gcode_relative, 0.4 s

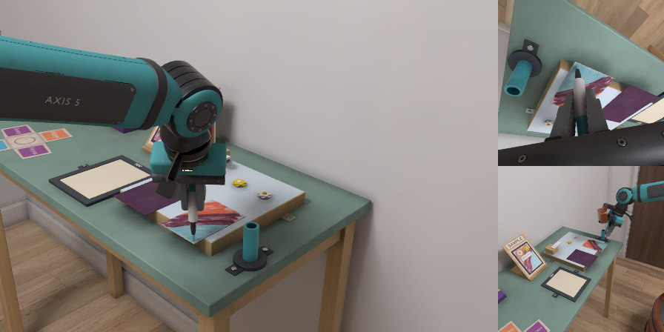R 639 124 79, 26 28 -92, -75 66 0, 15. Camera 200 -510 514, 60 68 -43, 76 -65 4

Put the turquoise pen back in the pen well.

G91 G1 X0.9 Y-0.1 Z14.7 A0.0 B-0.3 C-2.1 S0.2
